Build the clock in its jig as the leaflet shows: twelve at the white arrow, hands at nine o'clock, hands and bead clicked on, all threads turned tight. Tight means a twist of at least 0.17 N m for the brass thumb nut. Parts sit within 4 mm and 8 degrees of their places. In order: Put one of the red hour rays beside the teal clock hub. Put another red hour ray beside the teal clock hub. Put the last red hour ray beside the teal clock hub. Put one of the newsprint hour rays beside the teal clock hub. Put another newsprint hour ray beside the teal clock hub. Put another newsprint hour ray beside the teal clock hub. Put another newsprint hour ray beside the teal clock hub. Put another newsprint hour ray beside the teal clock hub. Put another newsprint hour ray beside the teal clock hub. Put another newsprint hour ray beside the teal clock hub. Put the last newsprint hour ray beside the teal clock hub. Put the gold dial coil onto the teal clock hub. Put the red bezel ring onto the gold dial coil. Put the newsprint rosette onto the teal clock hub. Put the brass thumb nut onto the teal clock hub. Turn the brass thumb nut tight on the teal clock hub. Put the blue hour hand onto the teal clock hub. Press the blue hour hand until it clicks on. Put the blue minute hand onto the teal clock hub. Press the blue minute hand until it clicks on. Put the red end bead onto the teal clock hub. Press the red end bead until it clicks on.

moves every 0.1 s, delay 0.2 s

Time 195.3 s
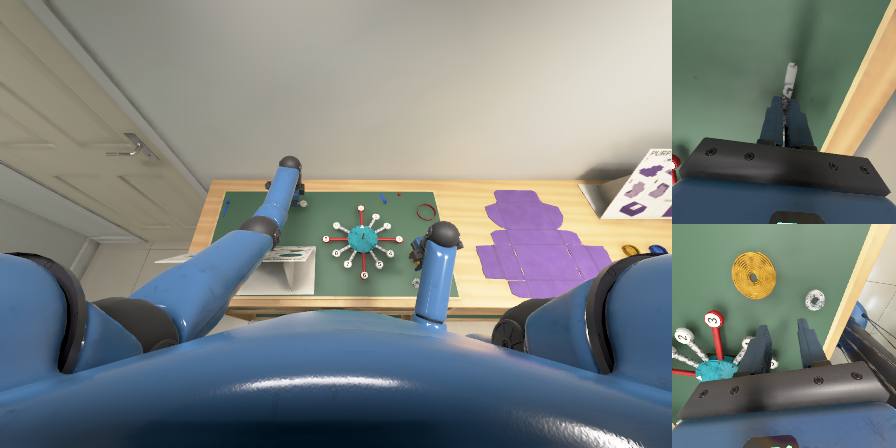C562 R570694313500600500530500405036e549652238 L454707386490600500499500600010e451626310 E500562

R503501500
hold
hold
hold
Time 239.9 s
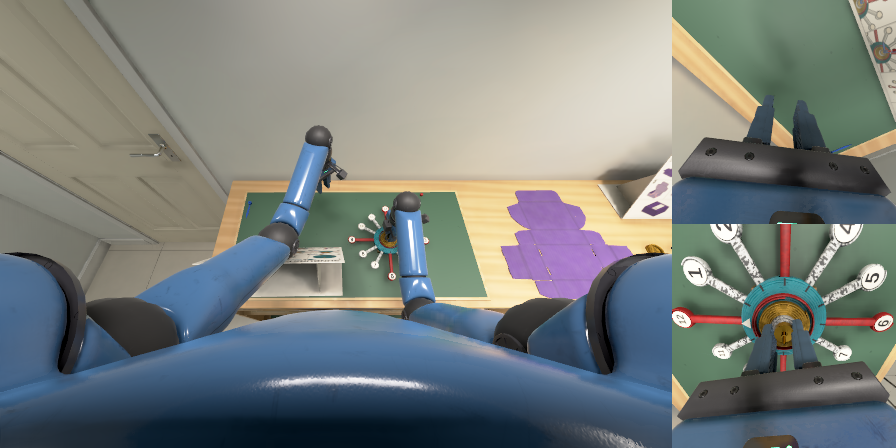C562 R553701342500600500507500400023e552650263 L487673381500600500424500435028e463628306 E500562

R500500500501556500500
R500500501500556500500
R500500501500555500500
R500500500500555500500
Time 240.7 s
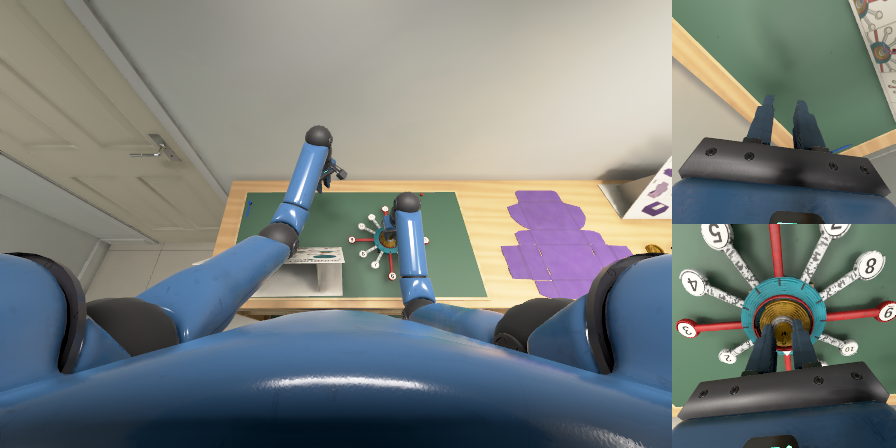C562 R553701342500600500400500503023e552650263 L487673381500600500424500435028e463628306 E500562

R500500500500555500500
R500500500500556500500
R500500500500555500500
R500500500500555500500
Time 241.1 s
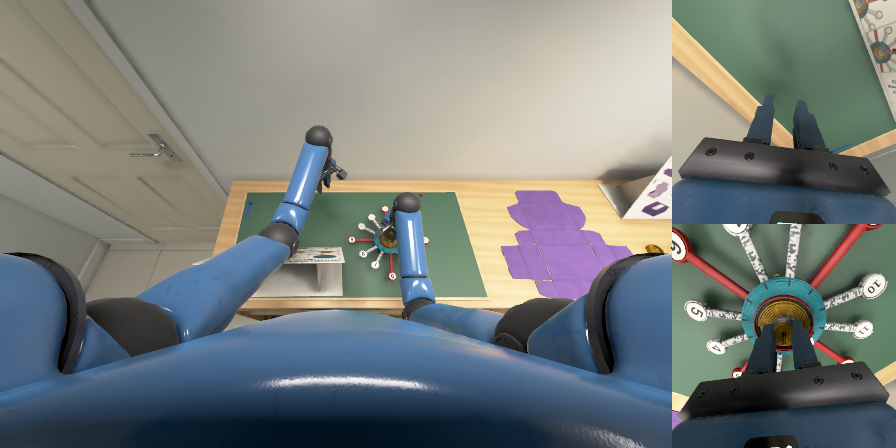C562 R553701342500600500444500583023e552650263 L487673381500600500424500435028e463628306 E500562

R500500500500555500500
R500500500500555500500
R500500500500555500500
R500500500500555500500
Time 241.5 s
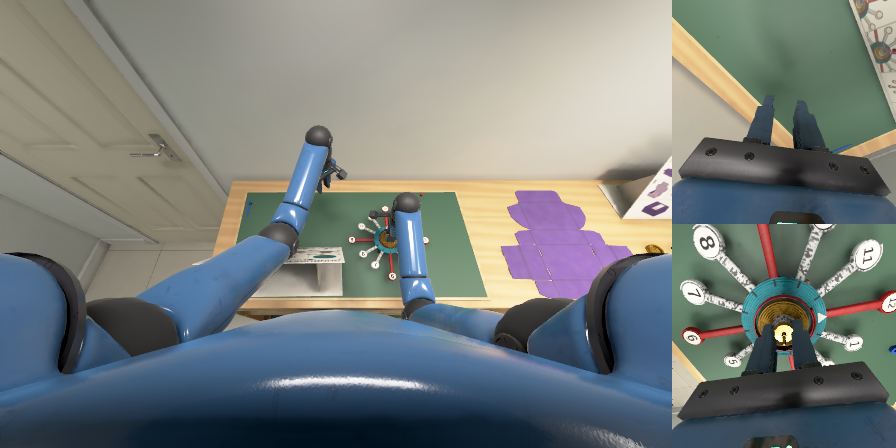C562 R552701342500600500513500599023e552650263 L487673381500600500424500435028e463628306 E500562

R500500500500555500500
R500500500500556500500
R500500500500552500500
R500500500500532500500
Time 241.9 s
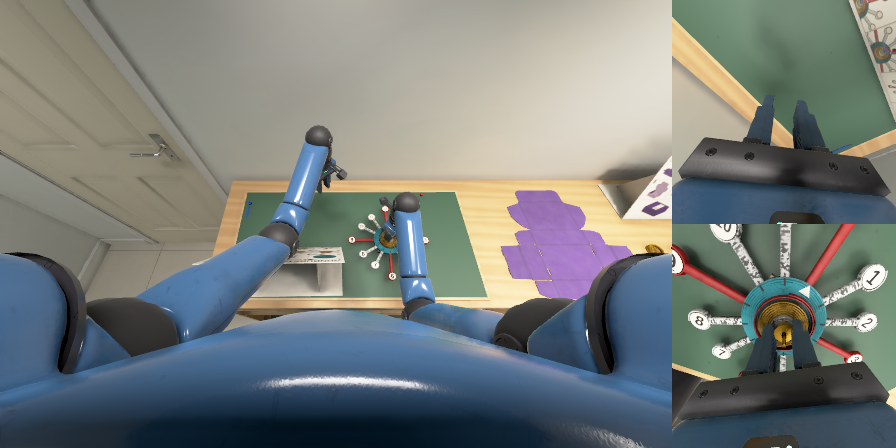C562 R552701342500600500583500556023e552650263 L487673381500600500424500435028e463628306 E500562

hold
hold
R500500500500500500500
R500500500500500500511
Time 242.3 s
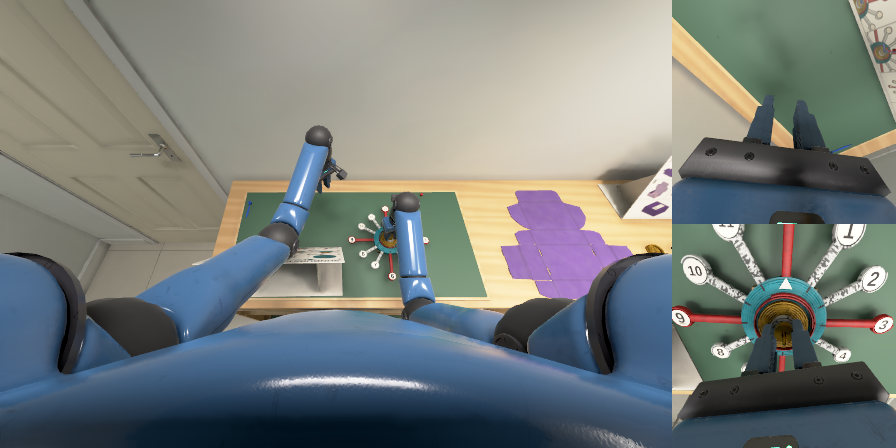C562 R553701342500600500598500520023e552650263 L487673381500600500424500435028e463628306 E500562

hold
hold
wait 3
R500500500500496500500
R500500500500477500500
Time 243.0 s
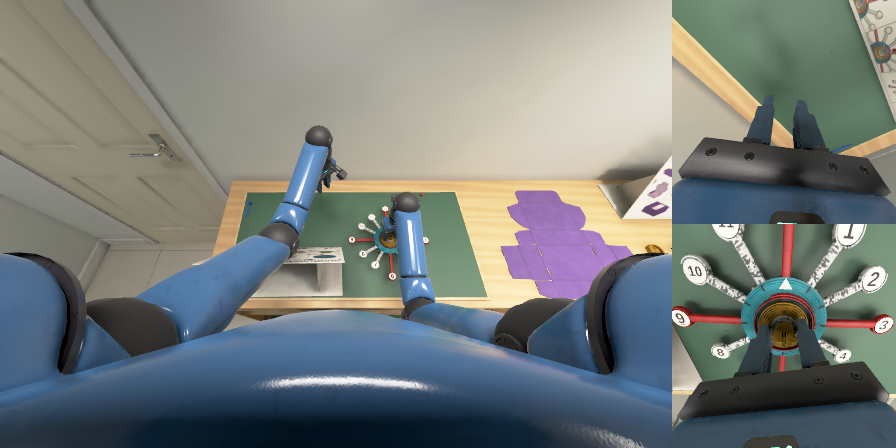C562 R553701342500600500598500521034e552650263 L487673381500600500424500435028e463628306 E500562

R500500499500457500500
R500499499500447500500
R500499500500445500500
R500500500500445500500
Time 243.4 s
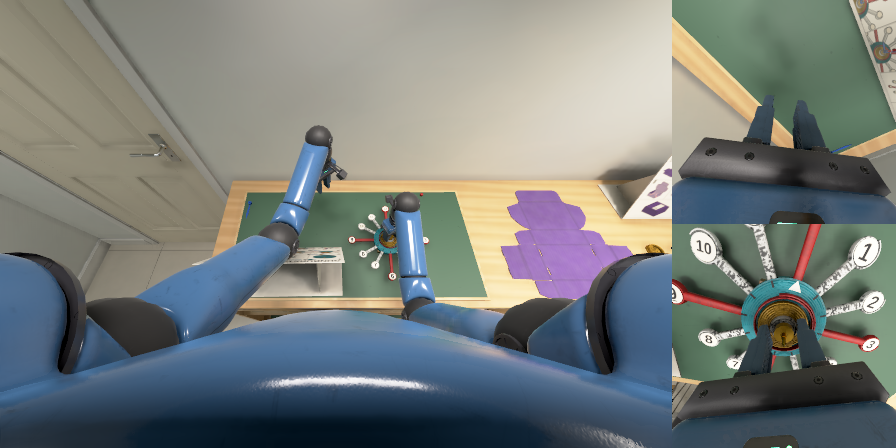C562 R553701342500600500585500552034e552650263 L487673381500600500424500435028e463628306 E500562

R500500500500445500500
R500500500499445500500
R500500500499445500500
R500500500500445500500
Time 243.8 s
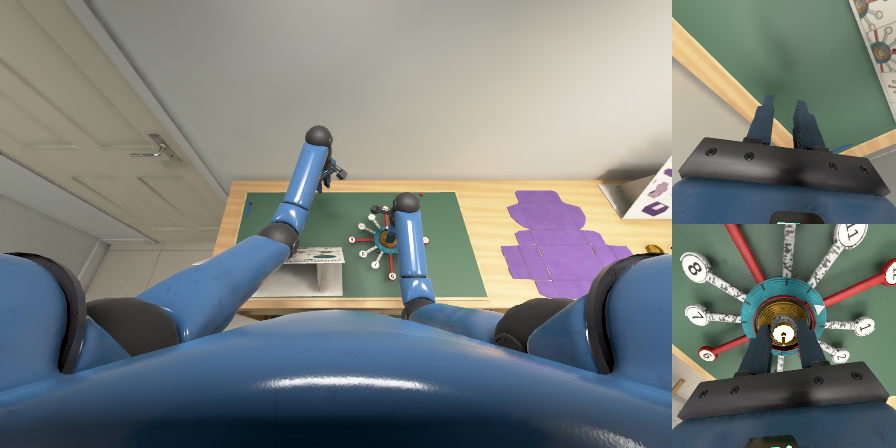C562 R553701342500600500519500598034e552650263 L487673381500600500424500435028e463628306 E500562

R500499499500445500500
R500499499500445500500
R500500500500445500500
R500500500500445500500
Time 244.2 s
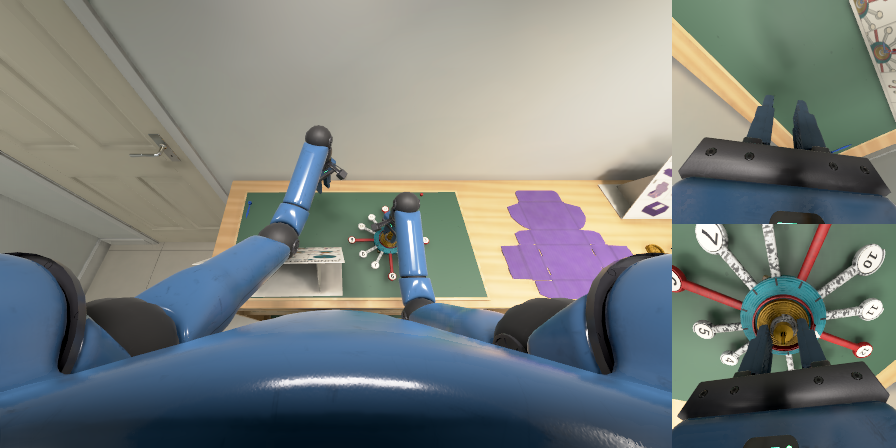C562 R553701342500600500439500580034e552650263 L487673381500600500424500435028e463628306 E500562

R500500500500445500500
R500500500500445500500
R500499500500445500500
R500499500500445500500
